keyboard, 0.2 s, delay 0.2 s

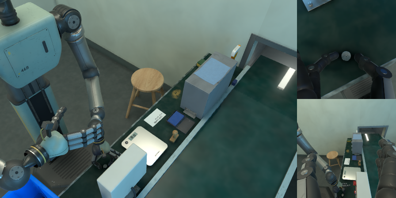R -198 641 462, 53 15 84, 85 -1 -53, 126, tips 0 -75 145, 23 74 147, 0 74 147, -23 74 147. L -199 1234 604, 15 90 -41, -94 0 -34, 33, tips 0 26 145, 23 -101 131, 0 -24 147, -23 -101 130. Camera 1253, 2 76 65, 100 -3 0

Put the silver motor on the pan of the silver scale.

L> x8 thumb 0 -6 0 middle 0 5 0
